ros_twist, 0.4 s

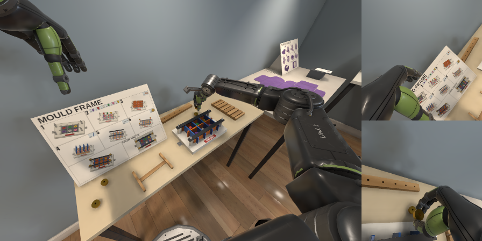R 654 -298 98, 1 -1 -100, 99 -14 1, 19, tips 15 28 124, 24 63 125, 7 61 125, -10 41 58, -21 40 53. L 443 126 424, 0 0 -100, -100 0 0, 96, tips 15 12 123, 21 -106 124, 4 -106 125, -13 -107 122, -28 -104 102. Base. Camera 103 -25 546, 70 -22 -68, -29 -96 0

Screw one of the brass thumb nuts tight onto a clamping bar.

right_twist: {linear: {x: -0.039, y: -0.089, z: 0.058}, angular: {x: 0.01, y: 0.03, z: 0.67}}
right_gripper: {position: 0.004}
right_thumb: {thumb_x: 0.000, thumb_y: 0.000, thumb_z: 0.000}
right_index: {index_x: 0.000, index_y: 0.000, index_z: 0.000}
right_middle: {middle_x: 0.000, middle_y: 0.000, middle_z: 0.000}
right_ring: {ring_x: 0.000, ring_y: 0.002, ring_z: -0.005}
right_little: {little_x: -0.001, little_y: 0.002, little_z: -0.002}
left_twist: {linear: {x: 0.000, y: 0.000, z: 0.000}, angular: {x: 0.00, y: 0.00, z: 0.00}}
left_gripper: {position: 0.096}
left_thumb: {thumb_x: 0.000, thumb_y: 0.000, thumb_z: 0.000}
left_index: {index_x: 0.000, index_y: 0.000, index_z: 0.000}
left_middle: {middle_x: 0.000, middle_y: 0.000, middle_z: 0.000}
left_ring: {ring_x: 0.000, ring_y: 0.000, ring_z: 0.000}
left_little: {little_x: 0.000, little_y: 0.000, little_z: 0.000}
cmd_vel: {linear: {x: 0.000, y: 0.000}, angular: {z: 0.000}}
